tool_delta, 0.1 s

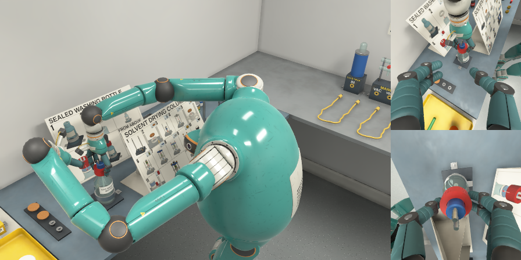R -351 984 1210, 1 100 0, -72 1 70, 46, tips 0 -33 145, 12 30 146, -12 30 147. L -399 809 1036, 5 69 72, 95 19 -25, 51, tips 0 35 146, 12 -33 147, -12 -33 147. Base. Camera 1145, 0 56 83, 100 0 0

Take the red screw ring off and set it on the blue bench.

R500500496500500444485t500518495i500487497m500488497 L500501500500500500501t500500500i500500500m500500500 B500500500
